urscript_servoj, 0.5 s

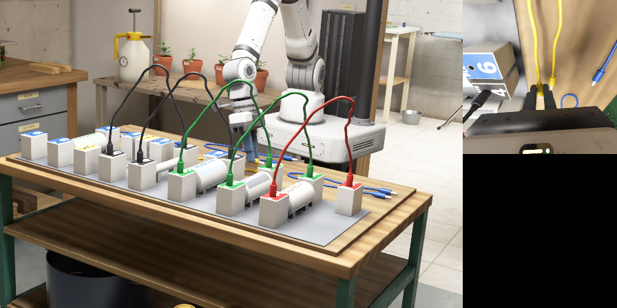R joints -15 31 110 27 37 -110, 547 196 927, 1 29 -96, -97 -22 -7, 13. Torso joints 512. Base. Camera 1876 1263 1424, -73 -63 -28, -66 75 6
servoj([-0.2649, 0.5450, 1.9144, 0.4731, 0.6518, -1.9139])
rq_move(225)
set_torso([0.512])
set_base([0.000, 0.000, 0.0000])

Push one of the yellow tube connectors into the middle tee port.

servoj([-0.3348, 0.3685, 2.0157, -0.0715, 0.7099, -1.5920])
rq_move(254)
